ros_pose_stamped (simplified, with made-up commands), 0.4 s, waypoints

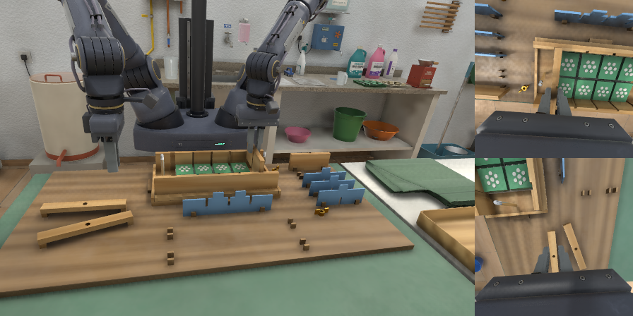R 502 -230 141, 0 0 -100, 100 1 0, 17. L 381 122 117, 0 0 -100, 0 -100 0, 11. Base. Camera 1114 -108 452, -87 22 -43, 21 98 7
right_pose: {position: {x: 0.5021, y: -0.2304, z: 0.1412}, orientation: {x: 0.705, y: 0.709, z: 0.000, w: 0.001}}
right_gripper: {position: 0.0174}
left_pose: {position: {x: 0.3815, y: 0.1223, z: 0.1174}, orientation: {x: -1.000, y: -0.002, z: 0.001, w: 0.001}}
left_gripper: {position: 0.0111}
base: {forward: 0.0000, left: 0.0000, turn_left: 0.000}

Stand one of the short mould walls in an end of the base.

left_pose: {position: {x: 0.3817, y: 0.1220, z: 0.1069}, orientation: {x: -1.000, y: -0.002, z: 0.001, w: 0.000}}
left_gripper: {position: 0.0004}
base: {forward: 0.0000, left: 0.0001, turn_left: 0.000}
